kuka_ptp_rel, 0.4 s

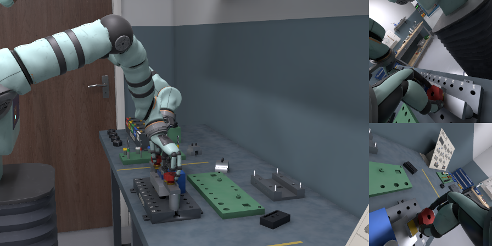R joints 120 17 -130 88 129 -82 173, 485 -88 112, -1 0 -100, 34 -94 0, 20, tips 11 17 104, 14 61 106, 6 37 53. L joints 107 37 -129 75 -21 64 51, 482 89 113, -1 0 -100, 48 88 0, 21, tips 15 -17 104, 12 -62 106, 6 -38 52. Torso joints 308. Base. Camera 204 -1237 500, 26 94 -20, 96 -27 -1

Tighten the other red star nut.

R: PTP_REL {A1 -0.28, A2 2.33, A3 0.67, A4 5.37, A5 -11.63, A6 4.69, A7 -5.18}
R: GRIP(24.8)
R: SET_thumb({thumb_x 1.1, thumb_y -3.8, thumb_z 0.0})
R: SET_index({index_x 0.0, index_y 5.7, index_z 0.2})
L: PTP_REL {A1 -0.94, A2 3.79, A3 2.22, A4 5.53, A5 1.41, A6 -11.51, A7 13.43}
L: GRIP(25.8)
L: SET_thumb({thumb_x -0.4, thumb_y 5.7, thumb_z 0.2})
L: SET_index({index_x -0.3, index_y -4.3, index_z -0.6})
SET_torso({t1 3.2})
